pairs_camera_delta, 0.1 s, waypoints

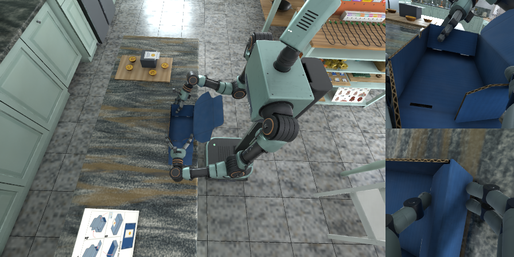R -110 -133 1172, -46 75 48, -22 -62 76, 41, tips 0 -30 145, 12 28 146, -12 28 146. L -83 47 1053, 1 -86 51, 99 -4 -10, 126, tips 0 79 143, 12 -80 144, -12 -79 145. Base. Camera 1910, 3 -45 -89

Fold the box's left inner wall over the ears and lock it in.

R: position x=-1 y=-1 z=+2 rotation rx=+0.6 ry=-0.9 rz=+0.8 grip=-17 thumb thumb_x=+0 thumb_y=+7 thumb_z=-1 index index_x=+0 index_y=-3 index_z=-1 middle middle_x=+0 middle_y=-3 middle_z=-1 | L: position x=+2 y=+3 z=+8 rotation rx=-0.1 ry=-2.1 rz=+1.1 thumb thumb_x=+0 thumb_y=-2 thumb_z=+1 index index_x=+0 index_y=+0 index_z=+0 middle middle_x=+0 middle_y=+6 middle_z=+3 | base forward=+0 left=+0 turn_left=+0.0
